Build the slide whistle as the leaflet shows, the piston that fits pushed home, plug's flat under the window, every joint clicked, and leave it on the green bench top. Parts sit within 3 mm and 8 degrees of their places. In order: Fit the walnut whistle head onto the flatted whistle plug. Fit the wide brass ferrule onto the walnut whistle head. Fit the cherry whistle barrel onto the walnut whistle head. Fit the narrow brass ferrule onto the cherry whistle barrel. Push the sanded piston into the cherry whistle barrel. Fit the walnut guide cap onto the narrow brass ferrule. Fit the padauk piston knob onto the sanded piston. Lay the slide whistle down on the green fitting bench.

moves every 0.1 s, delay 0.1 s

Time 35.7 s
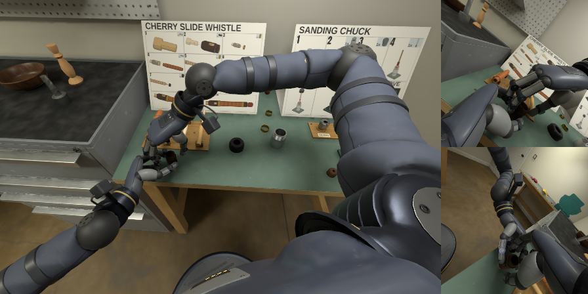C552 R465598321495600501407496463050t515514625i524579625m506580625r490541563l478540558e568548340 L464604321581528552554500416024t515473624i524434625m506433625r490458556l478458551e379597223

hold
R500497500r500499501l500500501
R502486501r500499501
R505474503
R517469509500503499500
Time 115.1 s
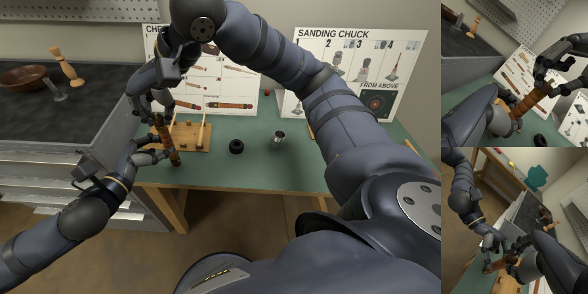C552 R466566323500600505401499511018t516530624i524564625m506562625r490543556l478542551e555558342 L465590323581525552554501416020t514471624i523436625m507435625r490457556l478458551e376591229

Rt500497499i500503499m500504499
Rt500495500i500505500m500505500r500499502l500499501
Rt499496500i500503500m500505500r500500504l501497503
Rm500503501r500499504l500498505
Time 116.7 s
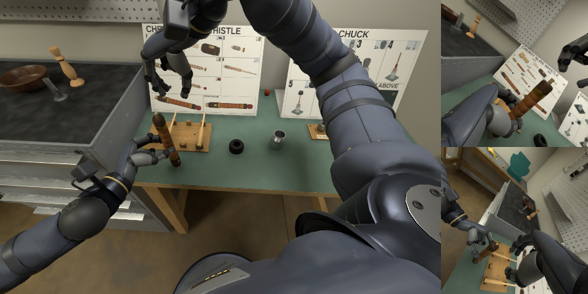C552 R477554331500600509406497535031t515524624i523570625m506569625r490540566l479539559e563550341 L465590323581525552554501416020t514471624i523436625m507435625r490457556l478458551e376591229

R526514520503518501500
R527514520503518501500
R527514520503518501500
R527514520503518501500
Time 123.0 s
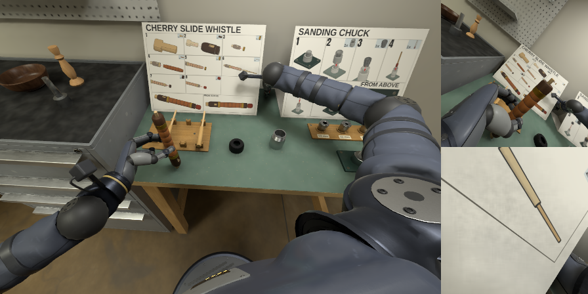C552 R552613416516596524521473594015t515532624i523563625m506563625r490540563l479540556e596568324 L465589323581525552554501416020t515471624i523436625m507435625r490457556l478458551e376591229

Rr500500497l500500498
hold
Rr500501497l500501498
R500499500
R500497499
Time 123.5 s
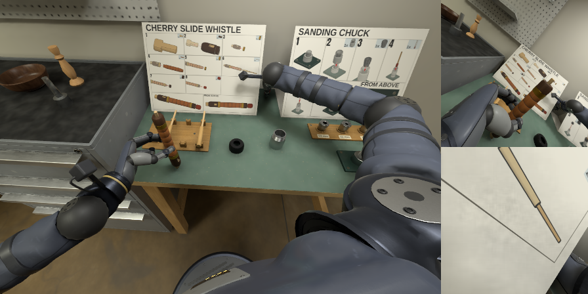C552 R552613416516596524521473594015t515532624i523563625m506562625r491540559l479540553e596568324 L465589323581525552554501416020t515471624i523436625m507435625r490457556l478458551e376591229

R499492498r499501498l500501498
R498487497
R497485493
R495484487t499508497r500502499
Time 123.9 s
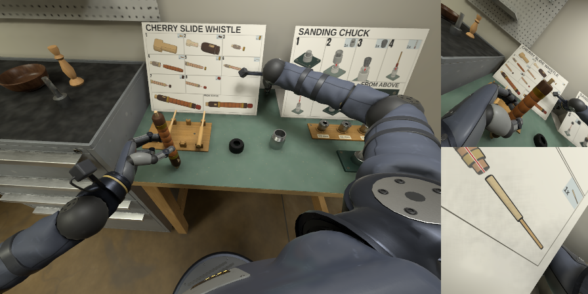C552 R551609415516596524521473594015t515532624i523563625m506562625r490541556l478541551e597567324 L465589323581525552554501416020t515471624i523436625m507435625r490457556l478458551e376591229

R493483482
R493483477
R492483473
R491483472
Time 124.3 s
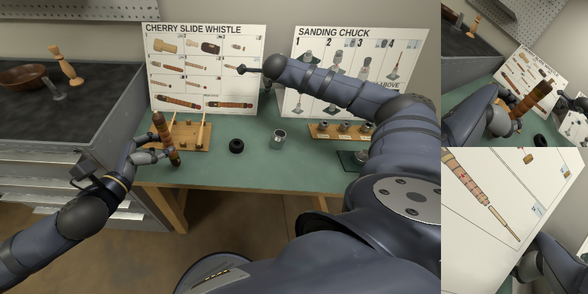C552 R548602407516596524521473594015t514532624i523563625m506563625r490543556l478541551e599565322 L465589323581525552554501416020t515471624i523436625m507435625r490457556l478458551e376591229

R491484472
R491484472
R492483472
R492483472
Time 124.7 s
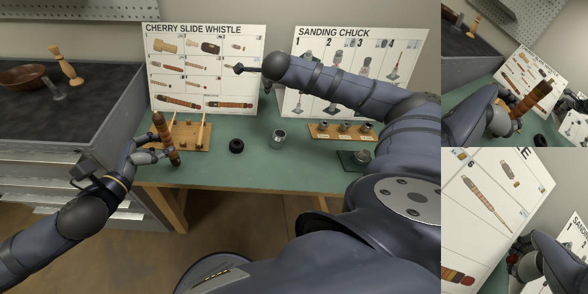C552 R544595395516596524521473594015t514532624i523563625m506563625r490543556l478541551e602563320 L465589323581525552554501416020t515471624i523436625m507435625r490457556l478458551e376591229

R489484473499498500500
R486484474499495500500e501493500
R481484474500490499500e501493500
R476485475500485499500e501494500
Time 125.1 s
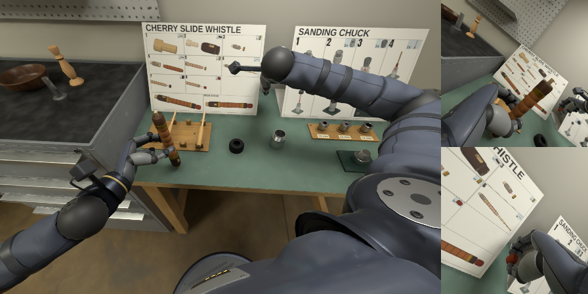C552 R539588383515596525516473595015t514532624i523563625m506563625r490543556l478541551e603561319 L465589323581525552554501416020t515471624i523436625m507435625r490457556l478458551e376591229

R473486476499483500500
R472485476499482500500
R472485476500481500500
R472485476500481500500
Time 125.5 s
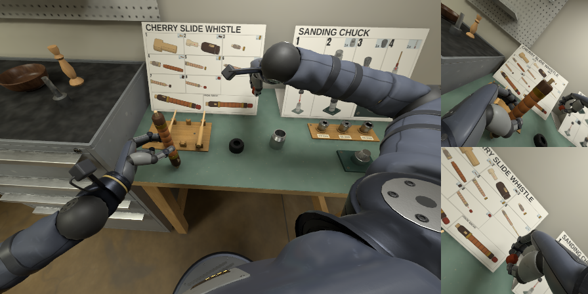C552 R527582373509596528491473596015t514532624i523563625m506563625r490543556l478541551e603559320 L465589323581525552554501416020t515471624i523436625m507435625r490457556l478458551e376591229

R472485476500482500500
R472485476500482500500
R472485476499481500500t501507498 Lt501492499i501504499m499505499
R473485476499481500500
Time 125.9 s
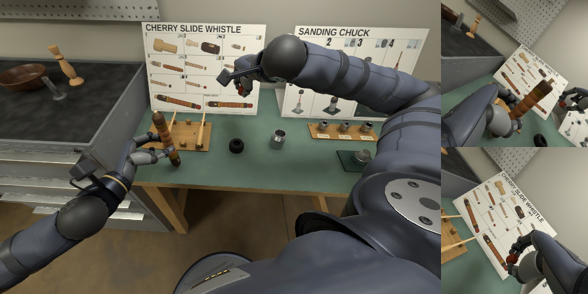C552 R514575362501596530465473590015t514532624i523563625m506562625r490543556l478541551e601558322 L465589323581525552554501416020t515471624i523436625m507435625r490457556l478458551e376591229

R473485476500482499500
R472485477500482500500e487495510
R472485477500481500500e486495510
R473486476500481500500e485496510
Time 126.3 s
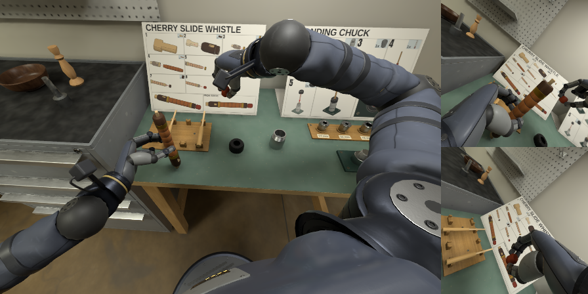C552 R502569352494596529442473577016t515532624i523563625m506562625r490543556l478541551e596556326 L465589323581525552554501416020t515471625i524436625m506436626r490457556l478458551e376591229

R473485476500482500500e484495511
R472485477499482500500
R472485477499482500500
R472485477500481500500
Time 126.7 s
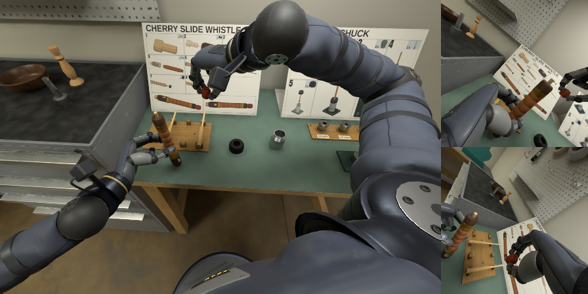C552 R490563342487596526423474558016t515532624i523563625m506562625r490543556l478541551e589555331 L465589323581525552554501416020t515471625i524436625m506436626r490457556l478458551e376591229

R472485477500481500500
R472485477500482500500
R472485477500482500500
R472485477500482500500t499507498i500497499
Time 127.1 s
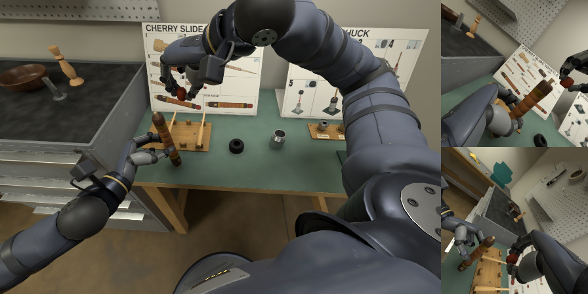C552 R477556332481596522410474534016t515532624i523563625m506562625r490543556l478541551e578553337 L465589323581525552554501416020t515471625i524436625m506436626r490457556l478458551e376591229

R474487478500482500500
R476491480500484500500
R483499486500488500500
R492509493
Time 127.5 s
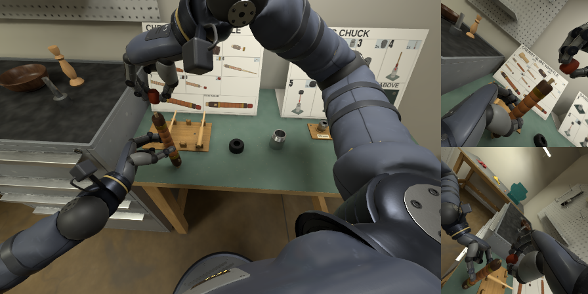C552 R466551323477596517404475511015t514532624i524563625m506562625r490543556l478541551e566551341 L465589323581525552554501416020t515471625i524436625m506436626r490457556l478458551e376591229

R499511498
R501506500
hold
hold
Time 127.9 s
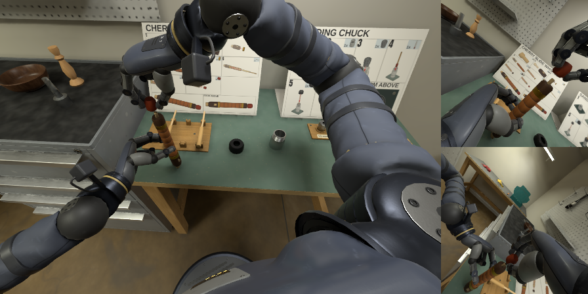C552 R465555322476596516404475508015t514532624i524563625m506562625r490543556l478541551e564553341 L465589323581525552554501416020t515471625i524436625m506436626r490457556l478458551e376591229

hold
hold
hold
R501501500502500496500
R501503499504500492500
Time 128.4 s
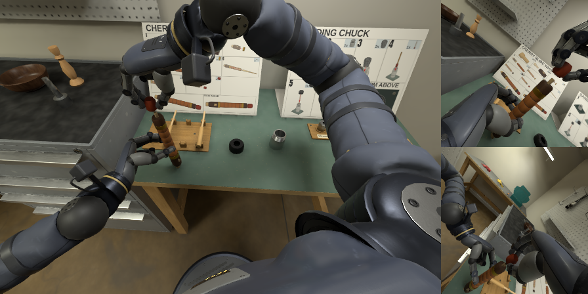C552 R465555322476596516404475508015t514532624i524563625m506562625r490543556l478541551e564553341 L465589323581525552554501416020t515471625i524436625m506436626r490457556l478458551e376591229

R500505499503500494500t501507499i500498500m499494498
R500505499
R501506500
R501506501
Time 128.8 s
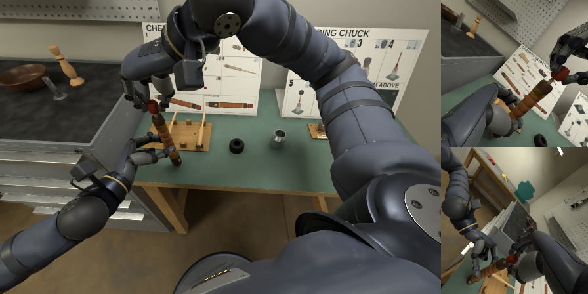C552 R466556322484597520402482508015t515532624i524563625m506562625r490543556l478541551e562551341 L465589323581525552554501416020t515471625i524436625m506436626r490457556l478458551e376591229

R500506500
R499506499
hold
hold
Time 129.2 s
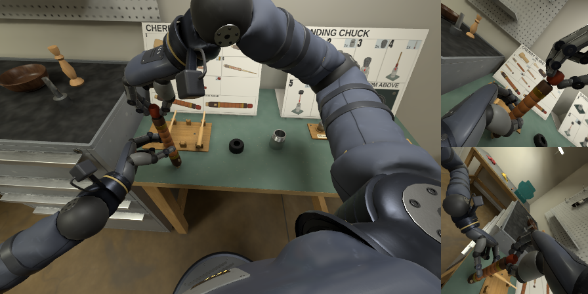C552 R466559322483597519402482508015t515532624i524563625m506562625r490543556l478541551e563553341 L465589323581525552554501416020t515471625i524436625m506436626r490457556l478458551e376591229

R501501501
hold
R500501500
hold
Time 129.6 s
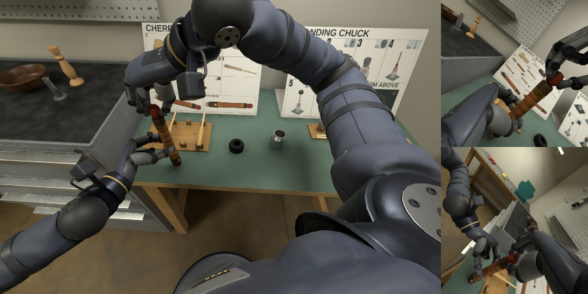C552 R466559322483597520402482508015t515532624i524563625m506562625r490543556l478541551e563553341 L465589323581525552554501416020t515471625i524436625m506436626r490457556l478458551e376591229

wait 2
Rt500504499i500499500m500498499
Rt500499500i500499500m500499500
Rt500498500i500502500m500501500
Rt500497500i500503500m500503500
Rt500497500i500505500m500504500
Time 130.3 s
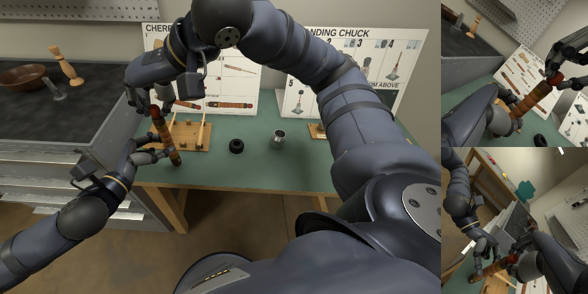C552 R466559322483597519402482508017t515530625i524563625m506562625r490543556l478541551e563553341 L465589323581525552554501416020t515471625i524436625m506436626r490457556l478458551e376591229

Rt500495500i500504500m500505500r500499502l500499501
Rr500497503l501497503
Rr500498506l500498505
Rm501501500r500499504
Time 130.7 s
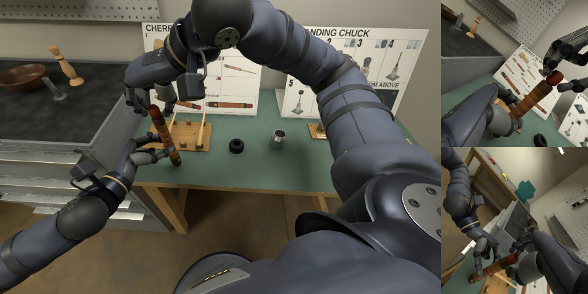C552 R466560322483597519402482508027t515525625i524568625m506568625r490542557l478540552e563553341 L465589323581525552554501416020t515471625i524436625m506436626r490457556l478458551e376591229

Rl500500502
R500499500500500499500r500500502l500501503
R499499500499500498500
R498499500496500496500r500500502l501500502
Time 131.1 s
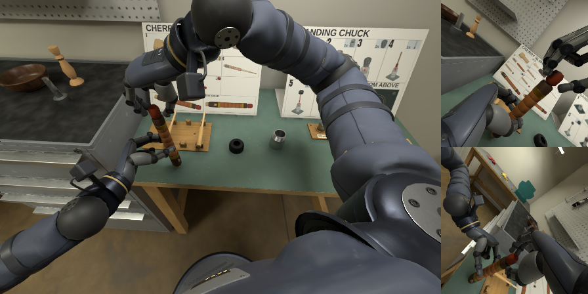C552 R466559322484597519402482508028t515525624i524568625m507569625r490541562l478539556e563553341 L465589323581525552554501416020t515471625i524436625m506436626r490457556l478458551e376591229

R498498501494500493500r500500502l501500501 Lt501491497i498504498m500503498
R498498502493501491500r500500502l501500501
R497498501492501490500r500500502l500500501
R497498501493500491500
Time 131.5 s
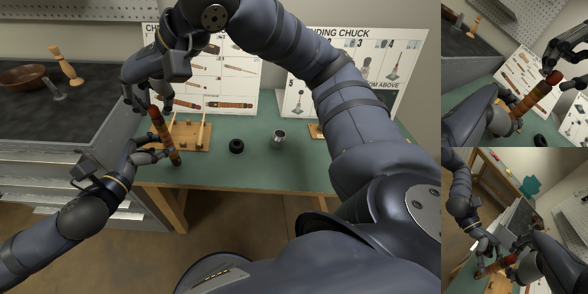C552 R465559322493599512401492509029t515525625i524568625m507569625r490540564l479540559e558550342 L465589323581525552554501416020t515471624i523436625m506435625r490457556l478458551e376591229

R498499501495500494500
R500499500
R501499500499500499500
hold
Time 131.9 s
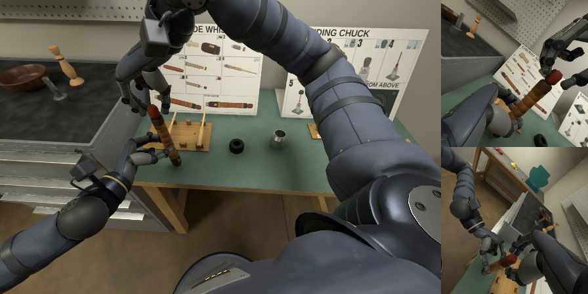C552 R465559322502600504401502510029t515525625i524568625m507569625r490540566l478539559e554548342 L465589323581525552554501416020t515471624i523436624m506435625r490457556l478458551e376591229

hold
hold
R499500499t500506500i500496500m500495500
hold
R500499500i500496500m500495500
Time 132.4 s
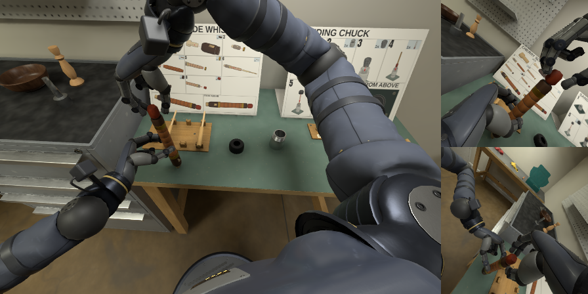C552 R465558322503600503400502510027t515526625i524567625m507568625r490540566l478539559e554548342 L465589323581525552554501416020t515471624i523436624m506435625r490457556l478458551e376591229

Rt500504500i500496500m500496500
Rt500502499i500499500m500498499
Rt501507498i499498499m500497498r500500498l501500498
Rt501507498i499498499r500500497
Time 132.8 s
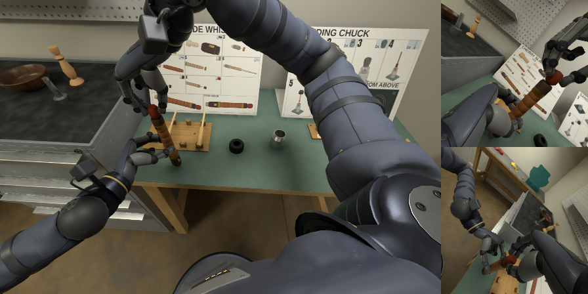C552 R465558322503600503400502510017t515530625i524563625m507563626r490540566l478539559e554548342 L465589323581525552554501416020t515471624i523436624m506435625r490457556l478458551e376591229

Ri499497499m500496499l501500497 Lt500492498i500504499m500504499
Rt501510497i499495499m499494498r500500497
Rt502523491i499488496m499488495r500500497l500500498
Rt504537482i498481493m499482491l500500498
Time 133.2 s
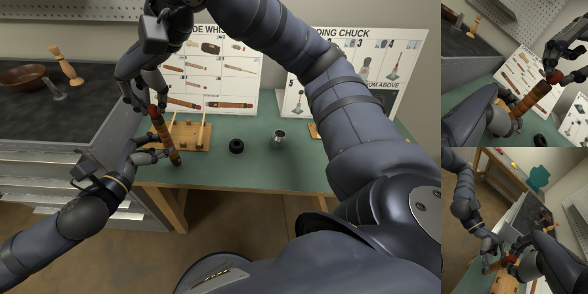C552 R465558322503600503400502510015t515532624i523563625m506562625r490540562l479540557e554548342 L465589323581525552554501416020t515471624i524436625m506435625r490457556l478458551e376591229

Rt505541477i497479491m499479489r500500497l500500498
R500501500i496479491l500501498
R500503500t505539479i495480492r500501497l500501498
R501505500t505535482i495481493l500501498
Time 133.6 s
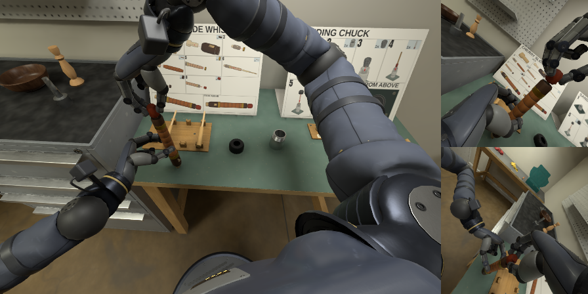C552 R465558322503600503400502510010t515536623i525561625m504562625r490540559l479540554e554548342 L465589323581525552554501416020t515470624i524435625m506435625r490457556l478458551e376591229

R501507500t504528487i496485494m502482491r500501498l500501498e506502500
R501508500t503524490i497486495m503485494l500501498
R501509501t503525489i497485494m503484493r499501499
Rt502528488i496484494
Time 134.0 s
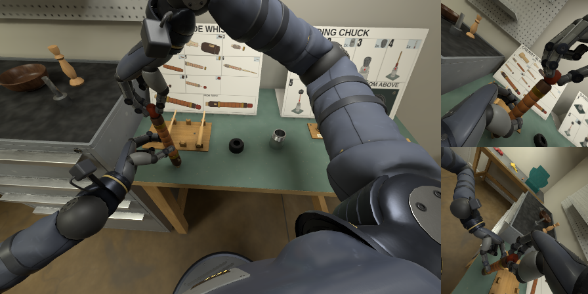C552 R465558322502600504400501510010t516536623i525561625m503562625r490541557l478541551e555548343 L465589323581525552554501416020t515470624i524435625m507435625r490457556l478458551e376591230

R500506501t502527488i496485494m501484493r499502499
R500502500t501526489m500485493
R499501500
Rt501524490i496486495m501486494
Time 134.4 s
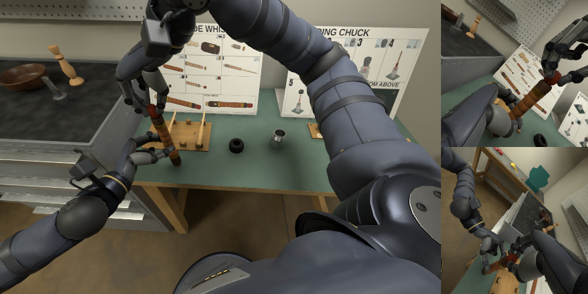C552 R465558322502600504400502510011t516535623i525561625m505562625r490543556l478542551e555547342 L465589323581525552554501416020t515470624i524435625m507435625r490457556l478458551e376591230

R500502500t501524490m501485493
hold
Rm501486494
hold
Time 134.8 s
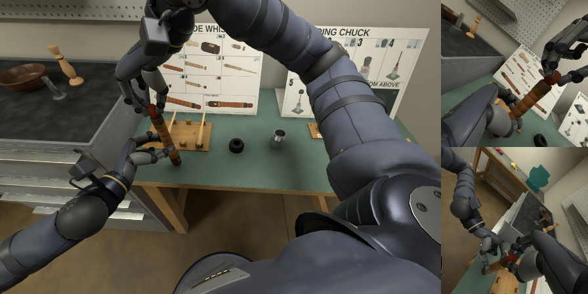C552 R465558322502600504400502510011t515535623i525561625m505562625r490543556l478542551e554547342 L465588323581525552554501416020t515470624i524435625m506435625r490457556l478458551e376591229

Rt500518493i497490496m500489495
Rt500506498i499496499m500496499
Rt500499500i500501500m500501500
Rt500498500i500502500m500502500
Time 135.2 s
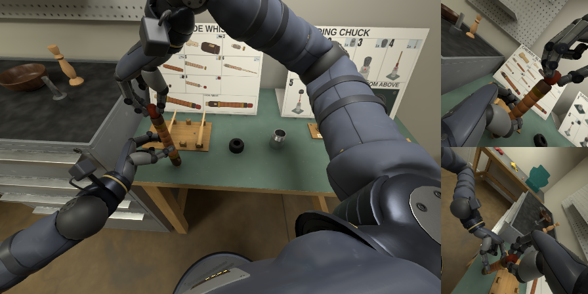C552 R465558322502600504400502510013t515534623i525561625m504562625r490543556l478542551e554547342 L465588323581525552554501416020t515470624i524435625m506435625r490457556l478458551e376591229

Rt500498500i500504500m500503500
Rt500497500i500504500m500504500
Rt500492500i499506500m501507500r500498504l500499504
Ri499504500m501504500r500499504l500499503
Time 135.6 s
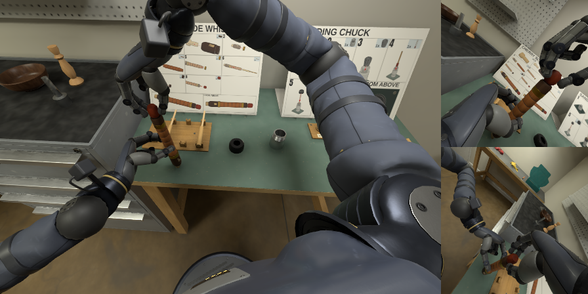C552 R465559322503600504400502510021t515530624i525566625m505567625r490543556l478542551e554547342 L465588323581525552554501416020t515470624i524435625m506435625r490457556l478458551e376591229

Rm501501500r500498507l501498506
Rr500499504l501499503
Rt500500501r500500503l500500503
Ri499500500r500500502l500500502
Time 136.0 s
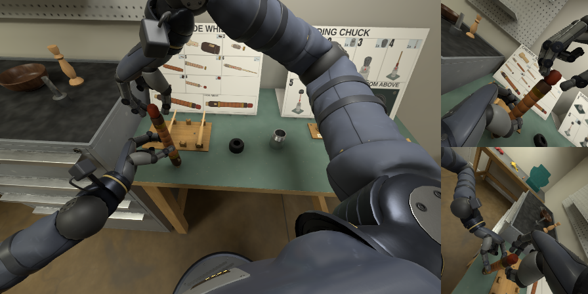C552 R465559322503600503400502510030t515524624i524569625m506569625r490541563l478540557e554547342 L465588323581525552554501416020t515470624i524435625m506435625r490457556l478458551e376591229

Rr500500502
R500498500r500500502
R500496500r500500502l501500501
R500493500
R500490499r500499501
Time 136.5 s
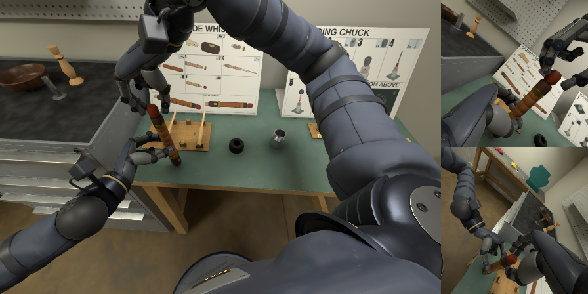C552 R465558322503600503400502510029t515524625i523569625m506569625r490541566l479539559e554547342 L465588323581525552554501416020t515470624i524435625m506435625r490457556l478458551e376591229

R499488499
R499489500
R500492500
R500495500
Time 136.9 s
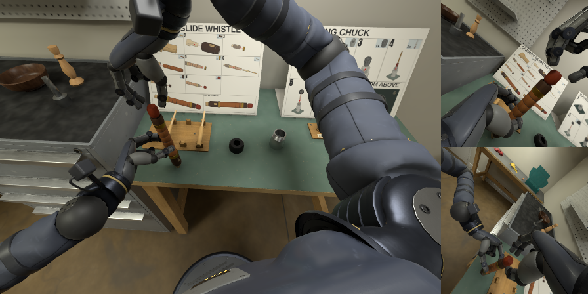C552 R465553322503600503401502510029t515524625i523569625m506569625r490540566l479540559e553544342 L465588323581525552554501416020t515470624i524435625m506435625r490457556l478458551e376591229

R500497500
hold
hold
hold
R510494503500503500500t500497500i500503500m501503500 Lt500491498m500505498
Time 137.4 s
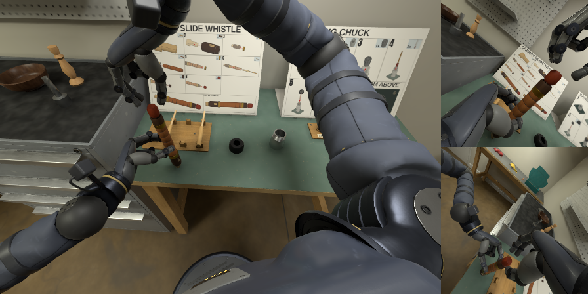C552 R465552322503600503400502510029t515524625i523569625m506569625r490540566l479540559e552544342 L465588323581525552554501416020t515470624i524435625m506435625r490457556l478458551e376591229

R522489506500507500500 Lm500506498
R536493510500511500500m500503500
R545500513500514500500 L501499500t500490497
R550504515500515500500 L501495501499501504500
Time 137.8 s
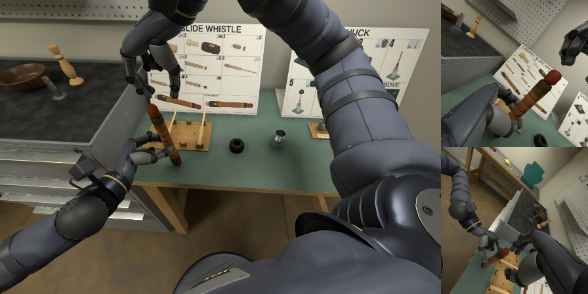C552 R473549324503600503402502519035t515522625i523572625m507572625r490540566l479540559e560543341 L465588323582525552554501416020t515471624i524436625m507436625r490457556l478458551e376591229

R550505515500515500500 L501491501498502509500
R550505514500515499500 L501493501496504513500
R549504514500515499500e550502477 L501497501496505516500
R549504514500515500500 L501500502495506517500
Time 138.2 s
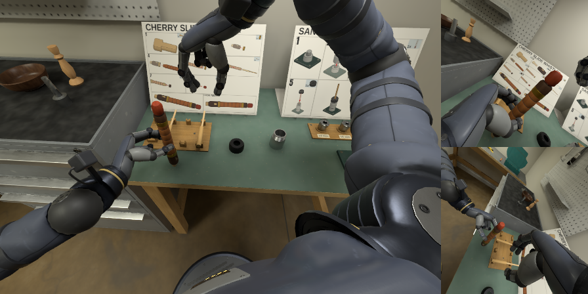C552 R495551330503600503409502541035t515522625i523572625m506573625r490540566l479540559e582545335 L465587323580536549551505414020t514470624i524436625m507435625r490457556l478458551e374584234

R549504515500515500500 L502502502495506517500e496468519
R549505515499514499500 L502502502495505518500t502490498
R549504514500514499500 L502502502495505518500
R549504514500515499500 L502502501495506517500
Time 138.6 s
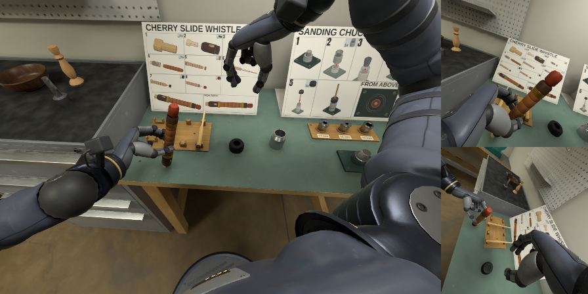C552 R516554336504600501420502560035t515522625i523572625m506573625r490540566l479540559e602547321 L465588323571558540542511410020t514470624i524436625m507435625r490457556l478458551e372571242

R549504514500515499500 L502502501496506517500
R547504514500515500500 L503502502496505518500
R544504513500513500500 L503503502495505518500e508473522
R533503510500510499500 L503504502495505517500
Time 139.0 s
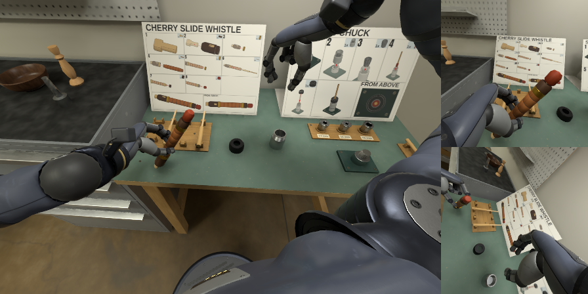C552 R537555342504600501435502576035t515522625i523572625m506573625r490540566l479540559e617547304 L466590324556577530531514406020t515471624i524436625m507436625r490457556l478458551e374561250

R520502506500506499500 L502506502495505517500
R509501503500503500500 L502509502495505517500
L503510502496506517500
L503511502496506518500e515482520
